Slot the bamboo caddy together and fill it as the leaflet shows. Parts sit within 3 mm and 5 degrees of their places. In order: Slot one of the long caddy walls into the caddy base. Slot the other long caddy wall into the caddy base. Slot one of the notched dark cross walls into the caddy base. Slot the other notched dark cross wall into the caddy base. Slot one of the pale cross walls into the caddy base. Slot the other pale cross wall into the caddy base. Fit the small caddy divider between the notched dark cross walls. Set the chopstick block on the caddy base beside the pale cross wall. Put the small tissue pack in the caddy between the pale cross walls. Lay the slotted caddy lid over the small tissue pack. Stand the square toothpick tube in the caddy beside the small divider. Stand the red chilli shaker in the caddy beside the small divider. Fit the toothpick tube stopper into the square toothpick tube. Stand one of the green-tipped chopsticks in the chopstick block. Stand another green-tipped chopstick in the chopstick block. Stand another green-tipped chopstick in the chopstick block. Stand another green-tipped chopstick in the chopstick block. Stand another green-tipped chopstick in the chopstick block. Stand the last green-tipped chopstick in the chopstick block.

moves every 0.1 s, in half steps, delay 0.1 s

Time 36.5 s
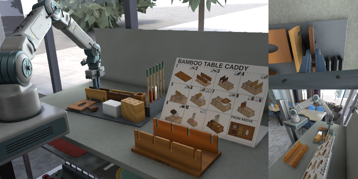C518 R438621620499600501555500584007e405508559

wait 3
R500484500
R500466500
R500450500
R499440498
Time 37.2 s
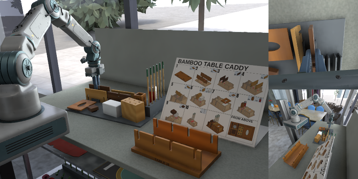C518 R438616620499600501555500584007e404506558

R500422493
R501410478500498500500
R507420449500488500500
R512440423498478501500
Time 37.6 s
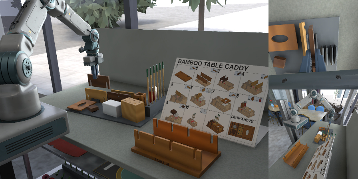C518 R439599617500600502553499585007e403496552

R514468403498472501500
R518488394498470501500
R520500390497468499500
R526500393499468498500
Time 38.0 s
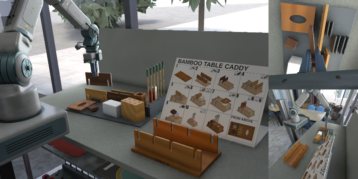C518 R442594596499600501534499594007e405481540

R532500394500470500500
R537498396498470501500
R544500399498470501500
R548500401498470501500
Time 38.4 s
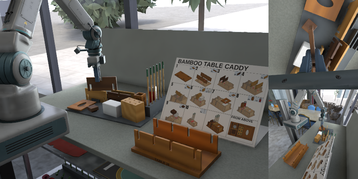C518 R449594574500600501512499599007e410472528

R553500402500470500500
R557498405499470498500
R557500405497470499500
R558500407498470501500
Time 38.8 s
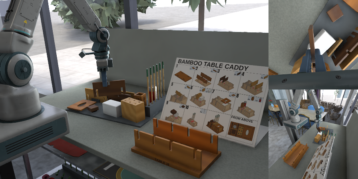C518 R461594553500600501490499599007e418467517

R560500406500470500500
R560498406500470500500
R558500407500470500500
R559500408500470500500
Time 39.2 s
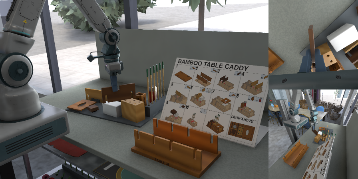C518 R474594533499600501468499595007e426465507

R558500407499470498500
R558498407497470499500
R558500407498470501500
R559500408500470500500
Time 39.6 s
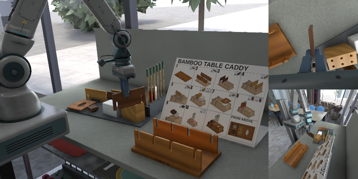C518 R486593513499600501448499585007e434465497

R558500407500470500500
R557500409499470498500
R554502416499472498500
R545508428500476500500
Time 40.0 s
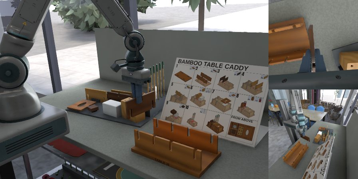C518 R499594493500600501431499572007e442467487

R529518455500486500500
R513526478
R504518495
R500508500
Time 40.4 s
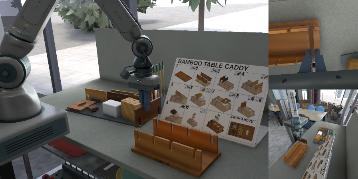C518 R504598485499600501425499566007e448470482

hold
hold
R496508500500498500505
R493518497
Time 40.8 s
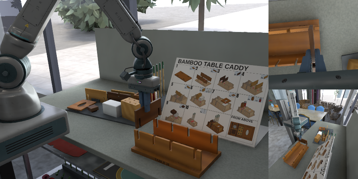C518 R504598485500600501425499566007e449471482

R493522497
R499522498
R500530500
R500538500
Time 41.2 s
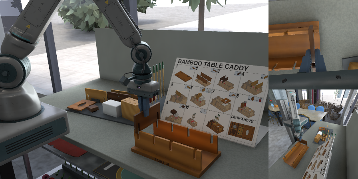C518 R503603484500600501424499565007e451473482

R500536500
R500528500
R500524500
R500524500
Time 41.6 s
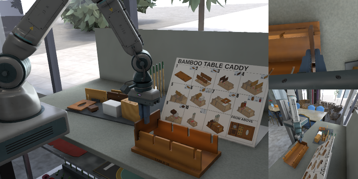C518 R503611485499600501424499565007e456477482

R498532501
R500538500
R500534500
R500524500
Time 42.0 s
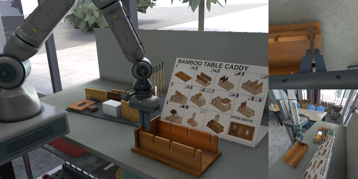C518 R503618484500600501424499565007e461481482

R500512500
hold
hold
R498502501500500500511
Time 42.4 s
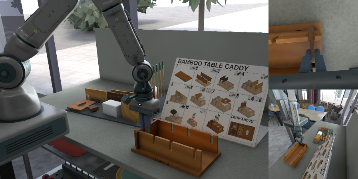C518 R503619484500600501424499565007e462483482

R498500501
R500498500
hold
hold
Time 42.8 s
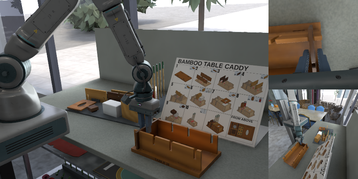C518 R503619484500600500424499565018e462483483

hold
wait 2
R500480500
R499460503
R493448516502506499500
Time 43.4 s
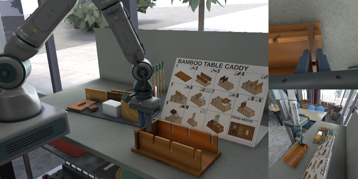C518 R503616485500600501424499565018e461482482

R487452533500512500500
R481468561500524500500
R472488585500534500500
R467498597500538500500
